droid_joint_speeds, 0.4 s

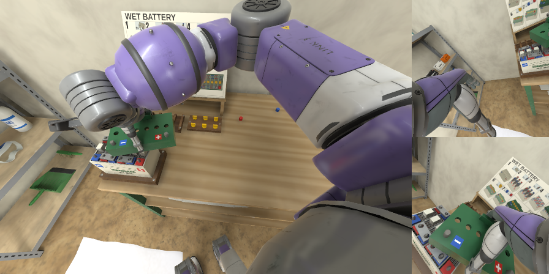R joints 112 17 -99 114 56 -97 113, 448 16 1036, -1 0 -100, 96 -27 0, 96, tips 14 -13 122, 21 110 121, 4 107 125, -12 107 121. L joints 3 54 49 134 69 -98 15, 331 398 1095, 0 0 -100, -100 0 0, 96, tips 15 12 123, 21 -106 124, 4 -106 125, -13 -107 122. Torso joints 487. Base. Head -27 53. Camera 122 -34 1370, 53 -28 -80, -46 -89 0

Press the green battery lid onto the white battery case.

[-0.18, -0.73, 0.04, -0.91, 0.08, -0.26, 0.39, 0.05, 0.000, 0.000, 0.000, 0.000, 0.000, 0.000, 0.000, 0.000, 0.000, 0.000, 0.000, 0.000, -0.01, 0.00, -0.01, 0.00, -0.01, 0.01, 0.00, 0.00, 0.000, 0.000, 0.000, 0.000, 0.000, 0.000, 0.000, 0.000, 0.000, 0.000, 0.000, 0.000, 0.003, 0.000, 0.000, 0.000, 0.00, 0.00]
